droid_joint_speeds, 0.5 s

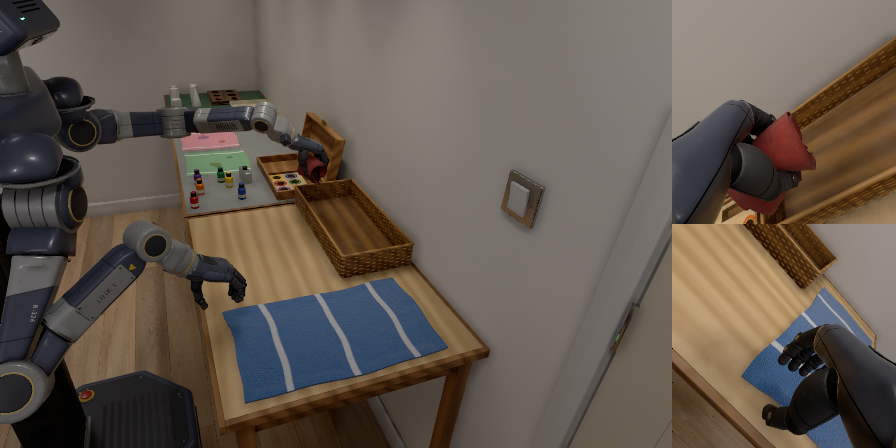R joints 107 39 -108 139 32 -79 13, 345 -207 857, 5 1 -100, 97 24 5, 50, tips 15 14 124, 21 79 125, 4 80 125, -12 80 121, -28 81 109. L joints 31 80 -76 67 47 -60 39, 708 177 949, 18 -1 -98, -98 2 -18, 21, tips 16 -29 125, 21 -65 125, 4 -64 125, -13 -59 122, -28 -61 109. Torso joints 517. Base. Camera 280 -1014 1507, 34 80 -50, 93 -37 4

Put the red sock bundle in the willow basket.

[0.01, 0.00, -0.01, 0.00, 0.00, 0.01, 0.00, 0.48, 0.000, 0.000, 0.000, 0.000, 0.000, 0.000, 0.000, 0.000, 0.000, 0.000, 0.000, 0.000, 0.000, 0.000, 0.000, -0.21, -0.15, 0.04, -0.68, 0.02, 0.51, -0.34, 0.81, 0.000, 0.000, 0.000, 0.000, 0.000, 0.000, 0.000, 0.000, 0.000, 0.000, 0.000, 0.000, 0.000, 0.000, 0.000, 0.002, 0.000, 0.000, 0.000]
